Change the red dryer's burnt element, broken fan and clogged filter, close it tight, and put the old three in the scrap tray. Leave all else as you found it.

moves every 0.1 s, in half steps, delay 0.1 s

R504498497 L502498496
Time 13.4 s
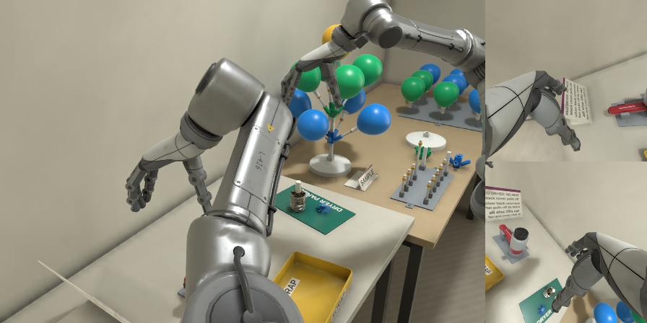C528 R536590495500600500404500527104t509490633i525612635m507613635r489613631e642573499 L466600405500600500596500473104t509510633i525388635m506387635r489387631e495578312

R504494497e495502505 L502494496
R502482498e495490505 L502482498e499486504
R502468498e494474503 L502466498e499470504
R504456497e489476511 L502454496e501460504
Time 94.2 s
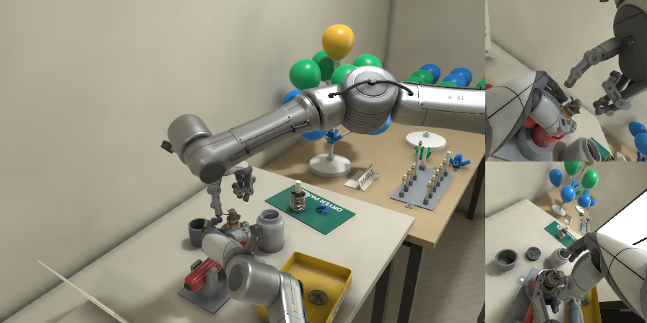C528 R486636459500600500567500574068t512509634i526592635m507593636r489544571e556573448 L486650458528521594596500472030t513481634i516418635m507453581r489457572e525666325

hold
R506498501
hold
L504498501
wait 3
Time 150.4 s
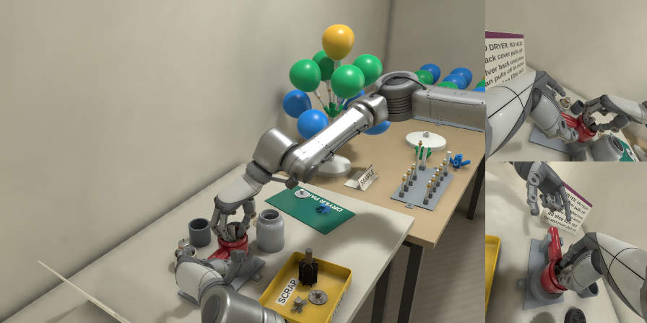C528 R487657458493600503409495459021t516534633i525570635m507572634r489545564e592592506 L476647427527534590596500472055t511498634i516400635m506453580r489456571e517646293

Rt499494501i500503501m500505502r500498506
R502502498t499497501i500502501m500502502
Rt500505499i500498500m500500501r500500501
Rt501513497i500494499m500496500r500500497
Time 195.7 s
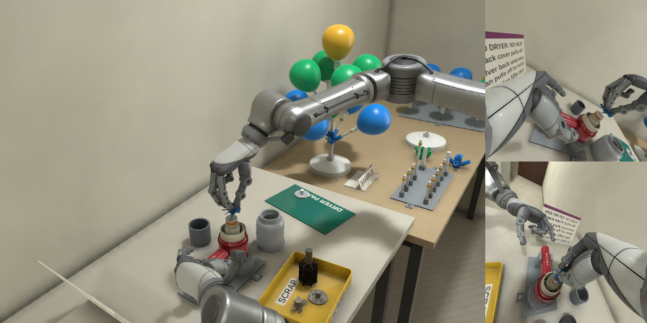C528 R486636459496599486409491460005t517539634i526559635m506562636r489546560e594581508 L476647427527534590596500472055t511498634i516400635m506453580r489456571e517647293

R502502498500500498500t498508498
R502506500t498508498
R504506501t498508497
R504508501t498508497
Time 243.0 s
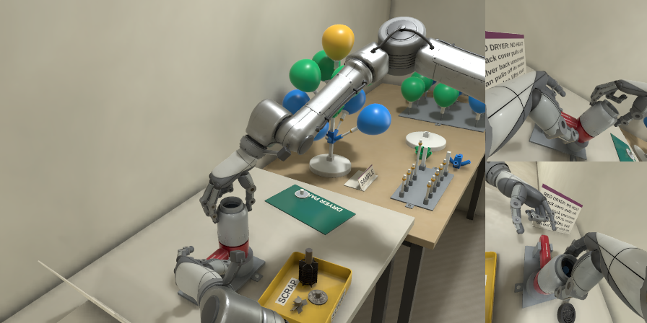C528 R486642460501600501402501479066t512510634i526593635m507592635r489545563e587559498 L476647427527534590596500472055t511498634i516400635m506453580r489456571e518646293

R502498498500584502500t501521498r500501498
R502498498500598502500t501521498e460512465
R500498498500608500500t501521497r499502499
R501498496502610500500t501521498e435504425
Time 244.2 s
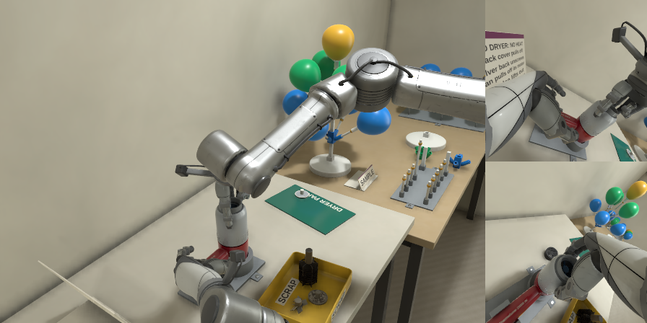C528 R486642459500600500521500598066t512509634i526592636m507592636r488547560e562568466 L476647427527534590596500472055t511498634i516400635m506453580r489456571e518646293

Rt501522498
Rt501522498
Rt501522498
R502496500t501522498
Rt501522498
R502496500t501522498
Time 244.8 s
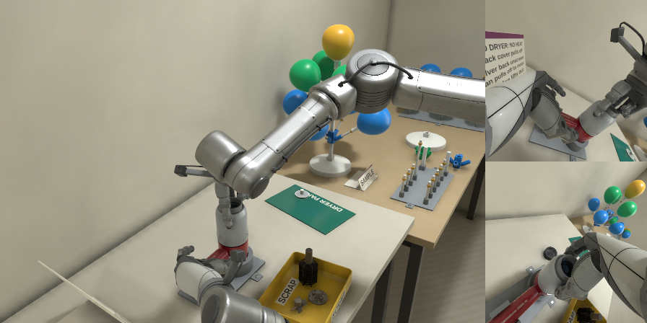C528 R486642459500600500521500598066t512509634i526592636m507592636r488547560e562569465 L476647427527534590596500472055t511498634i516400635m506453580r489456571e518646293

Rt501522498
Rt501522498
Rt501516499i499492500m500492499
Rt500506500i500497500m500497500
Rt500499500i500501500m500501500
R502498500500498500500
Rt500499500i500501500m500501500
R504498501i500501500
R504498501500492500500t500497500i500503500m500503500e502496500
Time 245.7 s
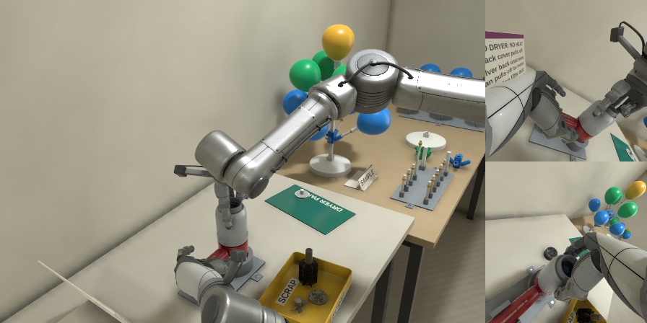C528 R486642459500600500520500598070t512507634i526594636m507594636r488547560e562569465 L476647427527534590596500472055t511498634i516400635m506453580r489456571e518646293

R504498502500452500500t499494500i500506500m500506500r500499503e518476533
R504498502500412502500i500505500r501497507
R508496503500394502500t500497500i500502500r501497507
R508498501498390500500r500498507e557480588
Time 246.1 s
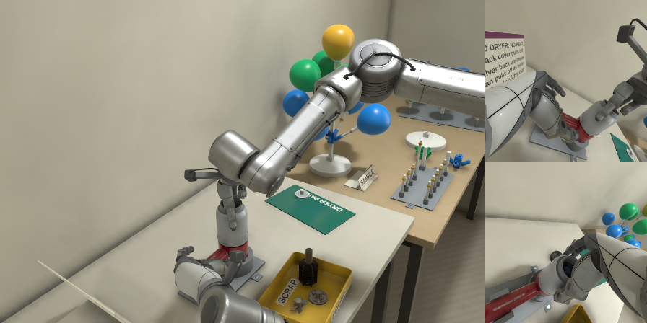C528 R485642459500600501487499599081t511502634i526600636m507599636r489545563e566564472 L476647427527534590596500472055t511498634i516400635m506453580r489456571e518646293

R504498501498388500500t500501500e560488584
R502498498498388500500r500500503
R506498501498388500500e559506572
R506498503498392502500
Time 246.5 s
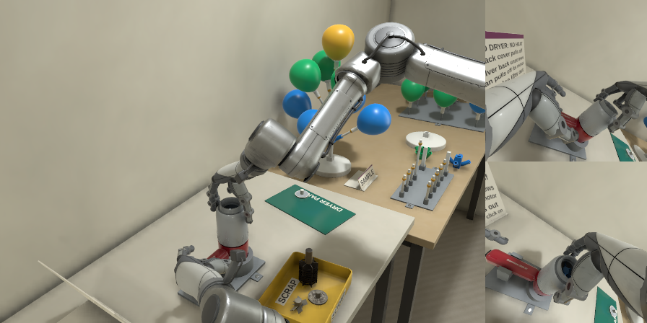C528 R486642459501600501413501549081t511502634i526600636m507600636r489543570e581561494 L476647427527534590596500472055t511498634i516400635m506453580r489456571e518646293

R504496502498406502500e536496535
R504498502498420502500e515474506
R504498502496426499500
R500496502498432502500e493492491
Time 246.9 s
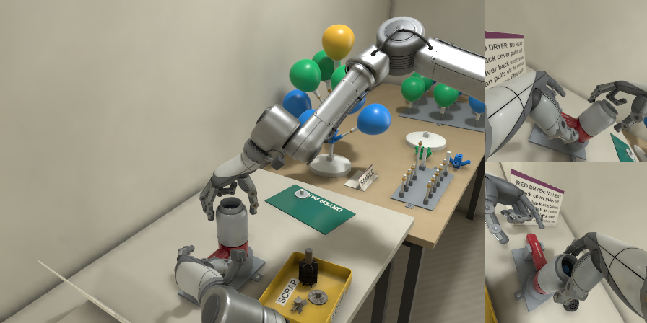C528 R486643459501600501400501491081t511502634i526600636m507600636r489544571e586558497 L476647427526534590596500472055t511498634i516400635m506453580r489456571e518646293

R498494500500438502500e502552518
R502498500500440500500e504602533
R504498502500432500500e493624521
R504500502500416500500e471618490
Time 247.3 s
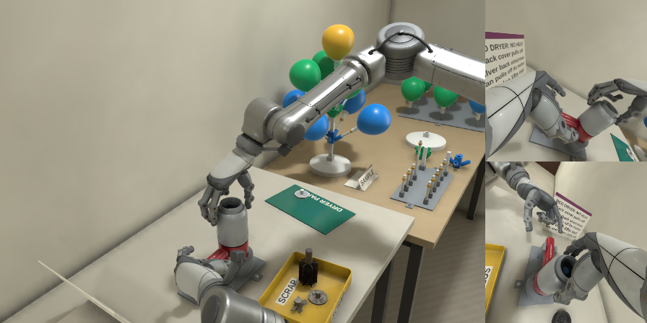C528 R486642460500600501420501441081t511502634i526600636m507600636r489544571e586572501 L476647427526534590596500472055t511498634i516400635m506453580r489456571e518646293

R504500502500404498500
R502498500500396498500
R502498496500400498500
R507500495498438498500
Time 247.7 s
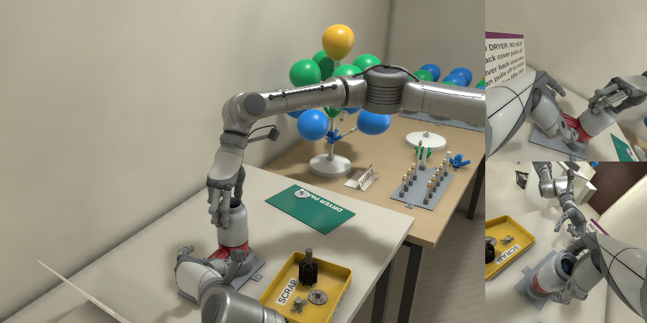C528 R485642460499600500478500402081t511502634i526600636m507600636r489544571e572586487 L476647427526534590596500472055t511498634i516400635m506453580r489456571e518646293

R506500497500478498500
hold
R506496503
hold
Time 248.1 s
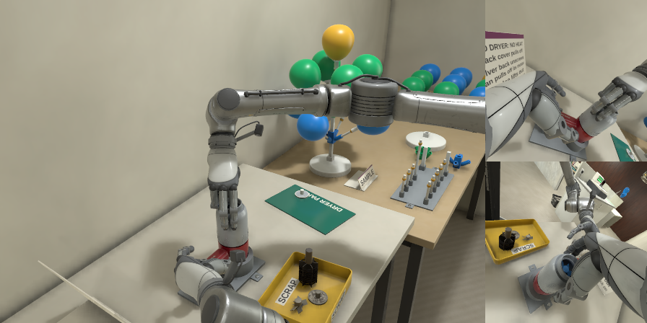C528 R486642460500600499496499400081t511502634i526600636m507600636r489544571e570586483 L476647427527534590596500472055t511498634i516400635m506453580r489456571e518646293

hold
hold
R506498499
R506498499
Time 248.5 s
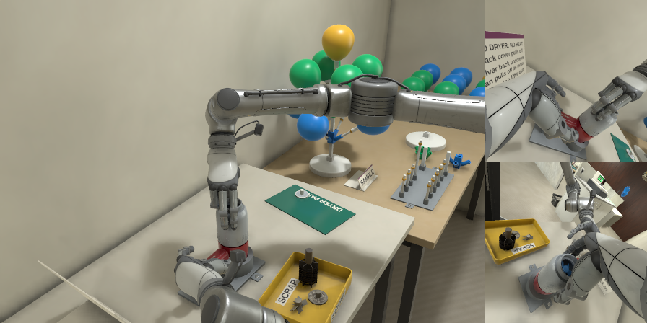C528 R486642460500600500496500400081t511502634i526600636m507600636r489544571e570586482 L476647427527534590596500472055t511498634i516400635m506453580r489456571e518646293

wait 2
Ri499501500
Rt501503500i499498500m500497500
R504498501500502500500t501507500i500494500m500493500
Rt502510500i500491499m500490499
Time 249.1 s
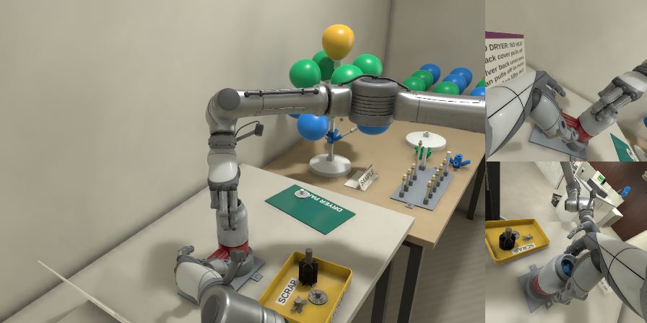C528 R486642459500600500496500400080t511503634i525600636m507600636r489544571e570586483 L476647427527534590596500472055t511498634i516400635m506453580r489456571e518646293

Rt502511500i500490499m500489499
Rt500501500i500501500m500500499
R504498501500510502500t500508500i500499501m500498500r500500499
R504498501502546502500t501517499i499495500m499494499r500500497
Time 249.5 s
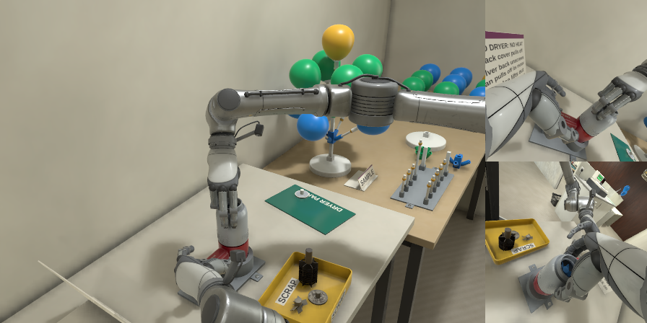C528 R485642459500600500495500400070t512508634i526594635m507594635r489544571e571586484 L476647427527534590596500472055t511498634i516400635m506453580r489456571e518646293

R506498503502584500500t501521498i499491500m499490499
R508498501500600500500t501519499r500500497
R506498497498602502500t501520498i499487500m500488499r500500497e559436558
R505498495498592504500t501520498r500500497e535394525
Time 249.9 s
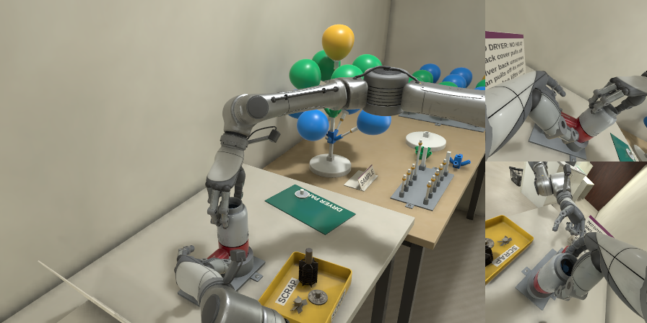C528 R486642460501600502447502415066t512511634i526595635m506593635r489544568e582584498 L476647427527534590596500472055t511498634i516400635m506453580r489456571e518646293

R504498497498578504500t501521498r500500497e513384494
R504498499500568502500t501522497i499489499m500490498r500501497
R506498499500568500500t501522497r500501497
R506498499500574502500t501522498r500501497
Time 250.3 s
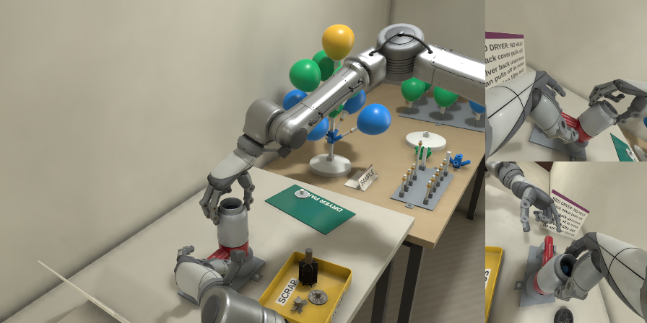C528 R486643459501600501406501467066t512510634i526593635m507591635r489544563e587560498 L476647427527534590596500472055t511498634i516400635m506453580r489456571e518646293

R504498499500578502500t501522498r500501498
R502498498500588502500t501522498
R500498498502600502500t501522498r500502499e458514462
R500498498502608502500t501522498
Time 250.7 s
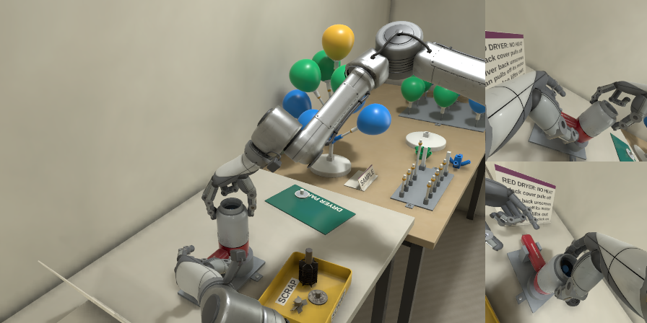C528 R486643459501600499402501518066t512510634i526593635m507591635r489545561e585562498 L476647428527534590596500472055t511498634i516400635m506453580r489456571e518646293

R500498498502612500500t501522498e435500423
R498498498502612500500t500522498
R498496498504612501500t500522498
R500498498502612500500t500522498m501491499e434528401
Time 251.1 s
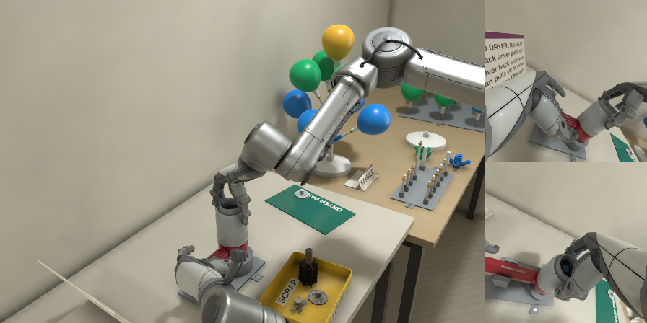C528 R486643459500600499455501589066t512510634i526593635m506591635r489547560e570564480 L476647427526534590596500472055t511498634i516400635m506453580r489456571e518646293

R500498498502610498500t500522498
R502498496504582499500t500523498
R504498497504538499500t500522498i498490500
R504498501502510500500t500522498
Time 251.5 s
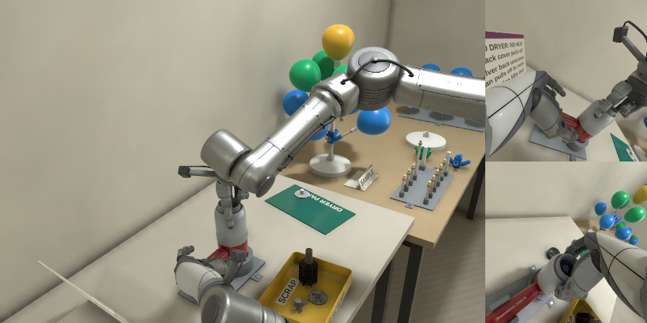C528 R486643459500600499520501598066t512510634i526593635m507592635r489547560e562569466 L476647427527534590596500472055t511498634i516400635m506453580r489456571e518646293

Rt500521498i498489500
Rt500521498
Rt500521498
Rt500521498
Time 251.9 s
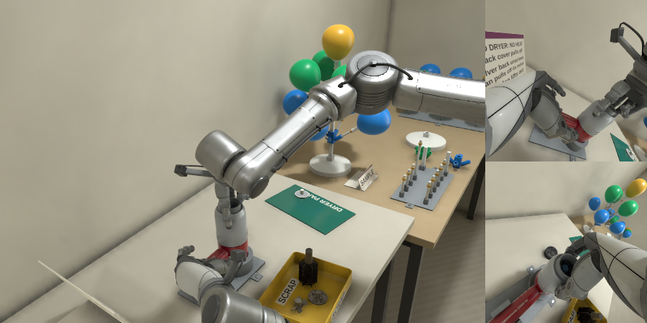C528 R486643459500600499521501598066t512510634i526594635m507592635r489547560e562570465 L476647427526534590596500472055t511498634i516400635m506453580r489456571e518646293

R502498502t500521498
Rt500521498
Rt500521498
Rt500521498
Rt500521498
Rt500515499i499492500m500493499
Rt500504500i500498500m500498500
R504498502502498500500t500499500i500501500m500501500
hold
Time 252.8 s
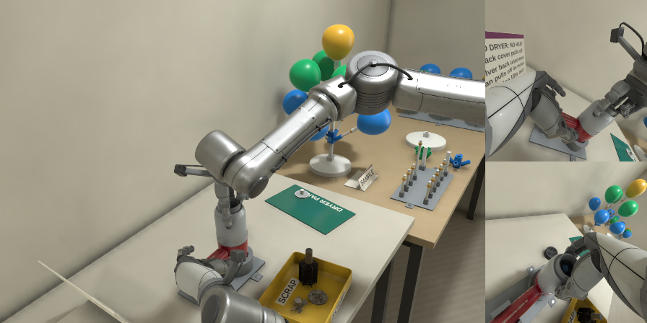C528 R486643459500600499521501598067t512510634i526594636m507592635r489547560e562570465 L476647427527534590596500472055t511498634i516400635m506453580r489456571e518646293

Ri500501500m500501500
Rt500501500i500501500m500501500
R504498501500488500500t500498500i500504500m500504500
R504498501500448500500t499493500i500506500m500506500r500498504
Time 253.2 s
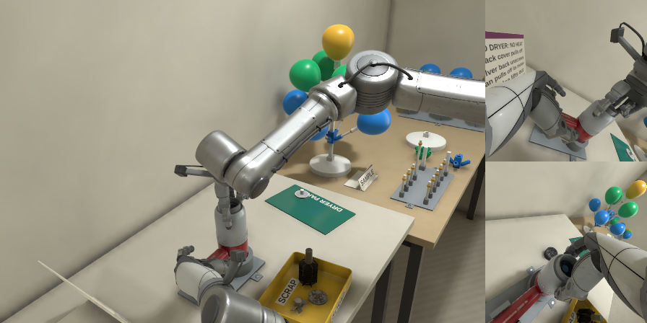C528 R486643459500600500519500598071t512508634i526595636m507594635r489547560e562569466 L476647427527534590596500472055t511498634i516400635m506453580r489456571e518646293

R504498502500410500500t499493500i500504500r500499505e537470569
R506498503500392500500r500499506
R506498501498390500500t500499500r500499506e558480586
R504500499498390502500t500501500
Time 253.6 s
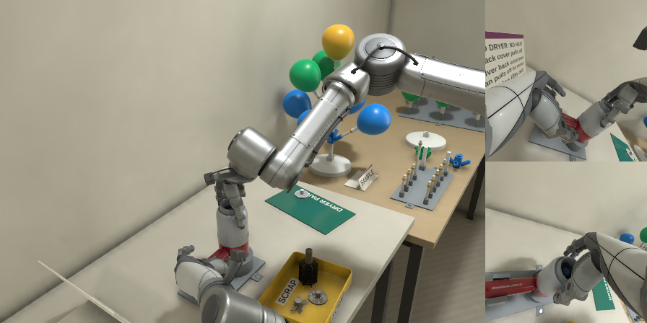C528 R486643460501600501456500590083t510501634i526600636m507599635r489545566e569564478 L476647427527534590596500472055t511498634i516400635m506453580r489456571e518646293

R504498499498388502500t500502500r500498504e562500581
R504498501498388500500
R506498503498392502500e550500553
R506498503496406501500
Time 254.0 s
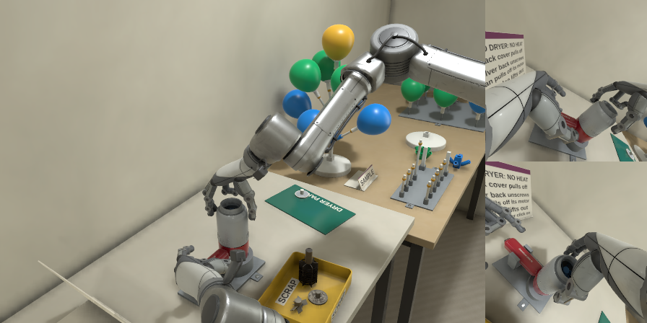C528 R486643459501600501404501529081t511502634i526600636m507600635r489543571e582562495 L476647427527534590596500472055t511498634i516400635m506453580r489456571e518646293

R504496501496418501500e515474506
R502496502498426502500
R500494502500432502500
R498494500500438502500e495548511
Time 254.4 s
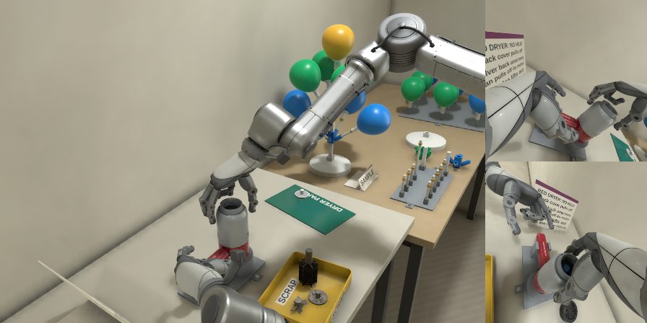C528 R486643460500600501407501464081t511502634i526600636m507600635r489543571e586557497 L476647427526534590596500472055t511498634i516400635m506453580r489456571e518646293

R500496498498440500500e500602528
R504500502500430498500e488632517
R503500504500414500500e468628486 Le498500504
R504500502500402500500
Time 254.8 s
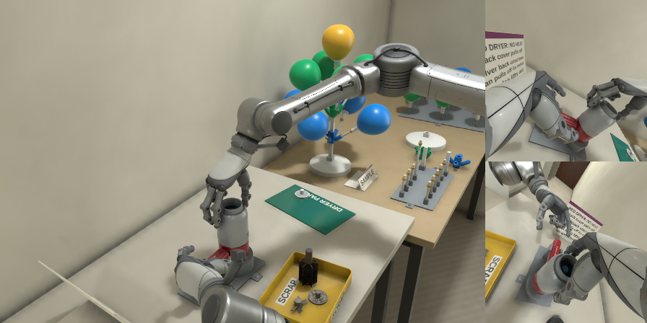C528 R486643460500600501438501421081t511502634i526600636m507600635r489543571e584580500 L476647428526534590596500472055t511498634i516400635m506453580r489456571e518646293

R502498500500394498500
R502498496500406498500
R507498495500446498500
hold
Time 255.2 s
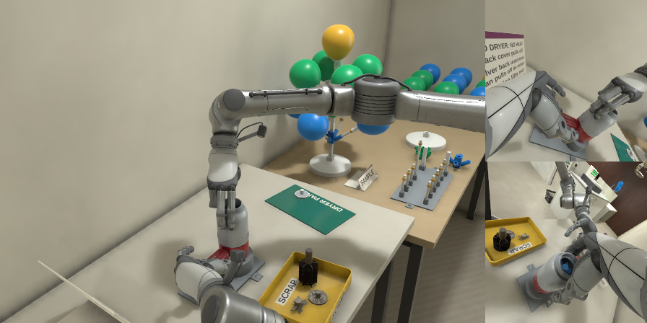C528 R485643459499600499495499400081t511502634i526600636m507600635r489543571e570587483 L476647427527534590596500472055t511498634i516400635m506453580r489456571e518646293

hold
hold
hold
hold
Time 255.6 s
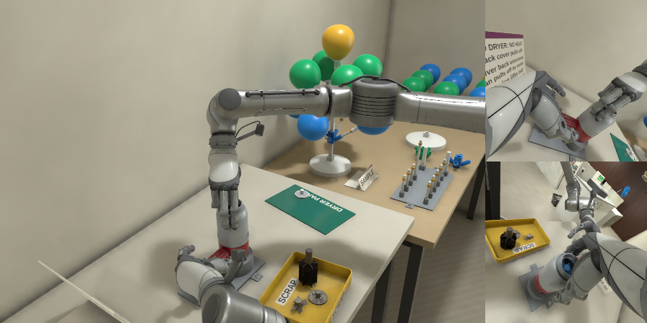C528 R486643460500600500496500400081t511502634i526600636m507600635r489543571e570587483 L476647428527534590596500472055t511498634i516400635m506453580r489456571e518646293

R502498496
R504498497
hold
hold
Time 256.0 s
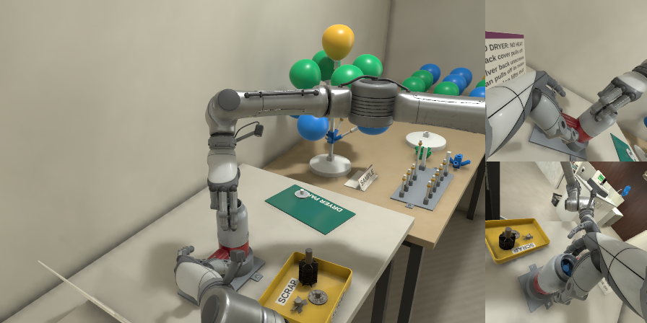C528 R486643459500600500496500400081t511502634i526600636m507600635r489543571e570587482 L476647427526534590596500472055t511498634i516400635m506453580r489456571e518646293

hold
Rt500501500m500499500
Rt501504500i500496500m500496500
Rt501507500i500493500m500492500
Rt502510500i500490500m500490500
Rt502511500i500489500m500489500
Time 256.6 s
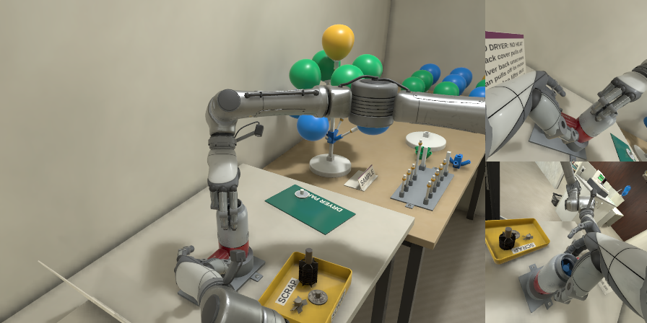C528 R486643459500600500496500400074t511506634i526596636m507596635r489543571e570587482 L476647427527534590596500472055t511498634i516400635m506453580r489456571e518646293

Rt500506500i499498500m500498499
Rt501522498i499492500m500492498r500501498
Rt503538493i498485499m500485496r500500497
R504498501500502500500t503540492i498481498m499482496r500500497
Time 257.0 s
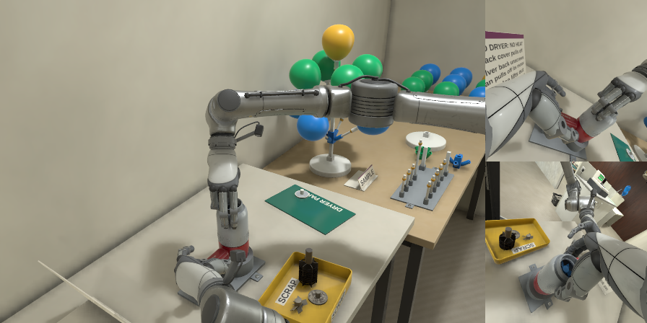C528 R486643459500600501496501400066t512510634i526593636m507592635r489544570e570587482 L476647427527534590596500472055t511498634i516400635m506453580r489456571e518646293

R504498501500534500500t503542490i498477497m499478495r500500497
R504498499500574502500t503541490r500500497
R508498501500596502500t503541491r500500497
R508498501500600502500t503542491r500501497
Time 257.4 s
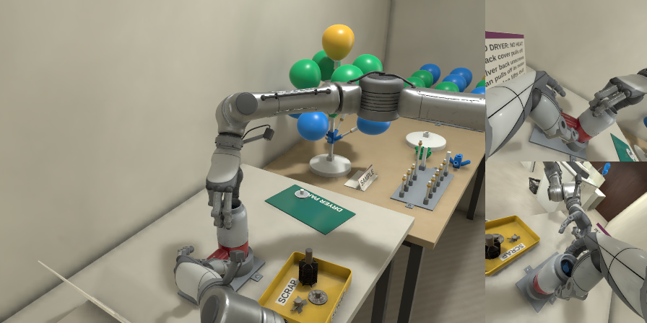C528 R486643460501600501453502412065t512511634i526593635m506592635r489543565e580586496 L476647427527534590596500472055t511498634i516400635m506453580r489456571e518646293

R504498499500596502500t503542491r500501497e552456549
R504500497498586504500t503542490r500501497
R504500497498582504500t503542490i498479498
R506498497500584502500t503542490r500501498
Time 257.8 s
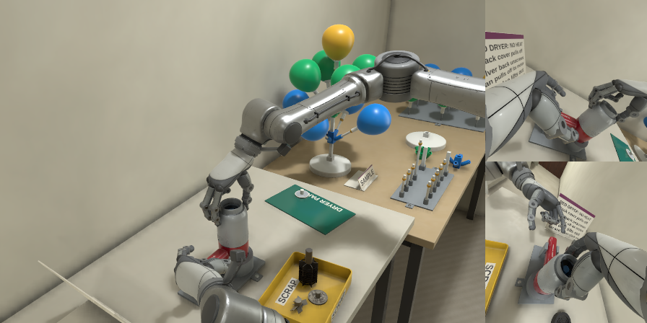C528 R486643459501600501412501453065t512510634i526592635m506591635r489545562e588578503 L476647427527534590596500472055t511498634i516400635m506453580r489456571e518645293

R504500497500588502500t503542490
R502500498500592502500t503542490r500502499
R502500498500598502500t503542490
R500498498502602502500t503542490
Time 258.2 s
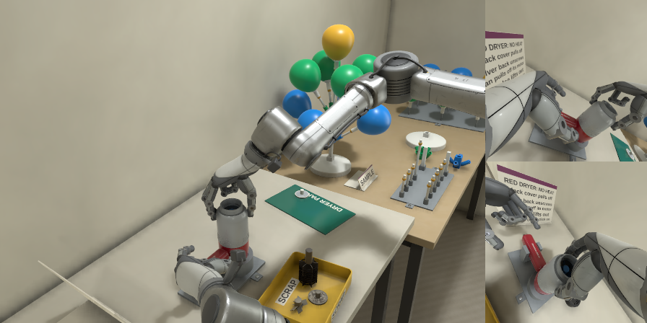C528 R486643459501600499404501526065t512510634i526592635m506591635r489547560e586580502 L476647427527534590596500472055t511498634i516400635m506453580r489456571e518645293

R501498496502598502500t503542490e445510444
R500498498502574500500t503542490
R500498498502550500500t503542490m500480496
R500498498502538500500t503542490
